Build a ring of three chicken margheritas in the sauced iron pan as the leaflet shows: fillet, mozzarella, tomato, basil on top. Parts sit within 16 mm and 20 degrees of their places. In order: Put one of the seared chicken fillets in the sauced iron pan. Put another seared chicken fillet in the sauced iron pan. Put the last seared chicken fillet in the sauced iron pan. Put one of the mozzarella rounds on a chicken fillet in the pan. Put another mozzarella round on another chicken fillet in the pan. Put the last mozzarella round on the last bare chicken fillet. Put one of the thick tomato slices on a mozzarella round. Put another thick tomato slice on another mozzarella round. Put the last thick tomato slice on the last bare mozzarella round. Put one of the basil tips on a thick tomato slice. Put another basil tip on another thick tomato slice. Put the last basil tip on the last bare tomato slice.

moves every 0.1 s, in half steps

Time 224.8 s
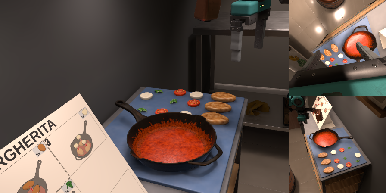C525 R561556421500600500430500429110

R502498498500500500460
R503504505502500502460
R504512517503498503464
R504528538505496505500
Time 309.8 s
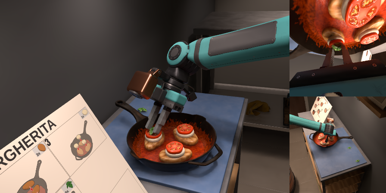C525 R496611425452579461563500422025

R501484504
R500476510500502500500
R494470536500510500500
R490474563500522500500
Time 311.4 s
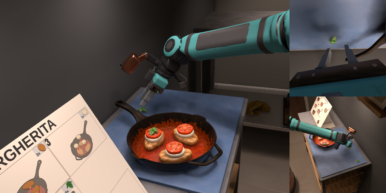C525 R487615479439579499500499400042

R499524512
hold
hold
hold
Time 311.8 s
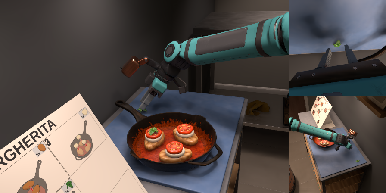C525 R487619481439579503495500400042

hold
R497510497500498500500
R492520498500494500500
R490524498
R492520498500494500500
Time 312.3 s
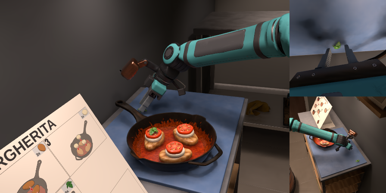C525 R486621481439579502497500400042

hold
hold
hold
R500498500500500500479
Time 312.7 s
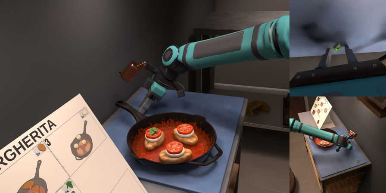C525 R486623481439579501498500400042

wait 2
R500498498
R500496498
R501484496500500500495
R504468493
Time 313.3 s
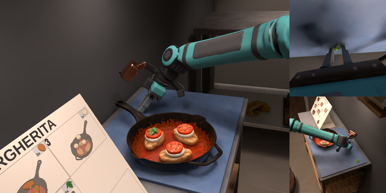C525 R486622481439579501498500400024

R513444478500506500500
R527426461502514500500
R545424434502522500500
R561428411502526500500
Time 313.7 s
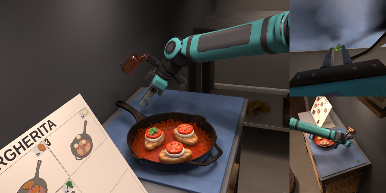C525 R489613476439579505493500400024

R571444395500528500500
R575458385500528500500
R577470382500528500500
R580480380500526500500
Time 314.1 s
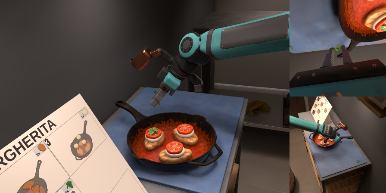C525 R500605459440579514477500403024

R582486379500526500500
R580494380498526500500
R576502390498526500500
R567508402500524500500
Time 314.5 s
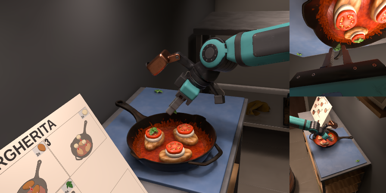C525 R512604440442578523463500407024

R551512427500518498500
R536514449500512498500
R521510472
R509506486
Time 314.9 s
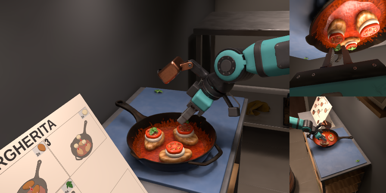C525 R519607430445579528455500411024

hold
hold
hold
R502510500
R502520500
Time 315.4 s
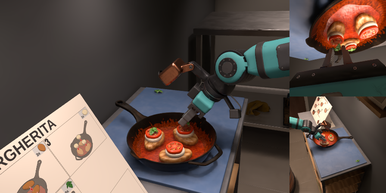C525 R520608430445579528455500411024

R502524500
R500518500
hold
hold
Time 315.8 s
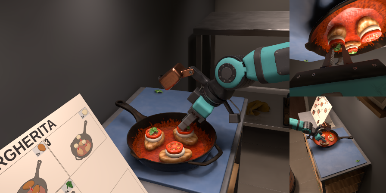C525 R519611430445579528455500411024

hold
hold
R502496498500502500518
R502494498
R502484502
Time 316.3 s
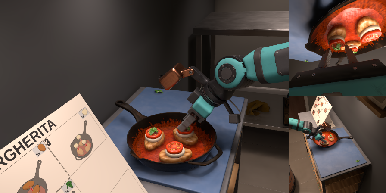C525 R519611430445579528454500411042

R500472510
R493466539500504502500
R488468571500510502500
R481478604500516500500
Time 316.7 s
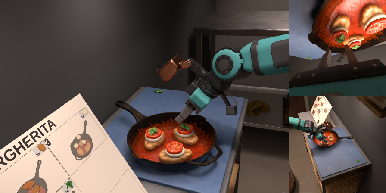C525 R518606436446579529452500412042

R478490626500520500500
R477498638500522500500
R477504642502524500500
R476510644502524500500
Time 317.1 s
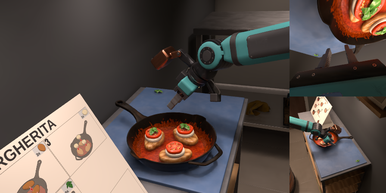C525 R514606458450579535442499419042

R476512644502524500500
R476516644502524500500
R477518642502524500500
R477522642502524500500
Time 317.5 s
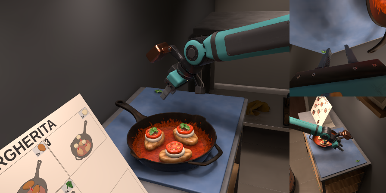C525 R511608478454579541433500426042

R477524640502524500500
R475526640502524500500
R477528638502522500500
R478528628502520500500
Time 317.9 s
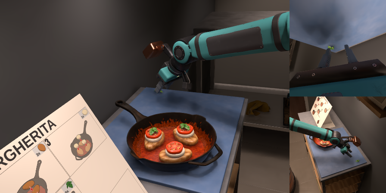C525 R507614504461579547423500436042

R481528613502518500500
R485526585502516500500
R491522557502512500500
R495514530
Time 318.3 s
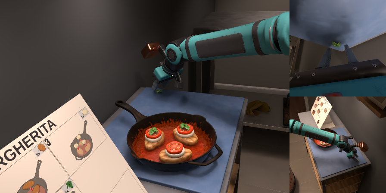C525 R504618518465579550418500443042

hold
hold
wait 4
R499496496
hold
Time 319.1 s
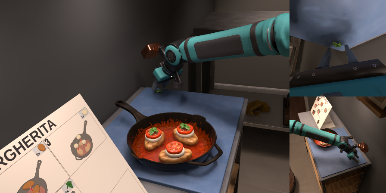C525 R504619519465579551418500443042

hold
hold
hold
R498508502500494500500
R495518505500490500500
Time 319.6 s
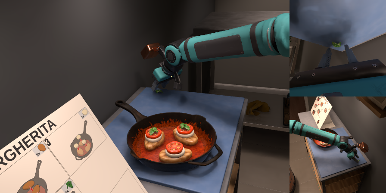C525 R504619519464579550418500442042

R494522507500488500500
R497518505500490500500
R498508502
hold
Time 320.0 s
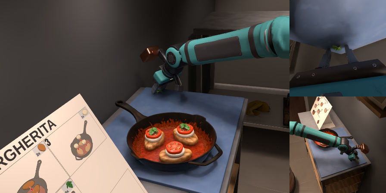C525 R503623520462579548421500438042

hold
hold
R500498500500500500479
hold
hold
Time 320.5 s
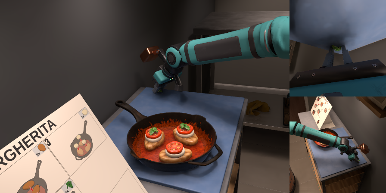C525 R503623520462579548422500438024

R500498498
R501492496
R502478492500500500495
R502464474500496500500
R504452446500492500500
R505448411500488500500
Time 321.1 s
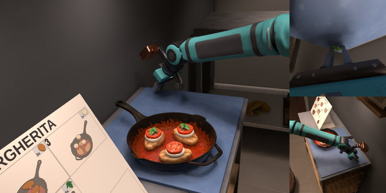C525 R503619517461579548423500437024

R507450385500484500500
R507456366500482500500
R508462361500480500500
R509468357500480500500
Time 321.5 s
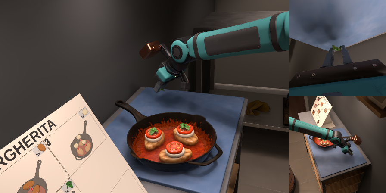C525 R504612498457579544429500430024

R510470355498480500500
R510474355498480500500
R510474353498480500500
R510478355498480500500
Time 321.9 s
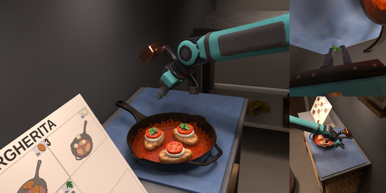C525 R505608475453579540437501423024

R510480353498480500500
R510482353498480500500
R510482353500480500500
R510484353500480500500
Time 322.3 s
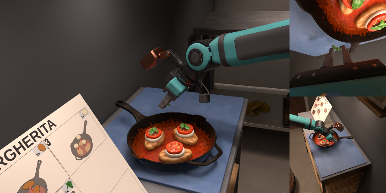C525 R507605452449579534445501416024

R510486353498480500500
R510492353498480500500
R512496353498480500500
R511500359498480502500
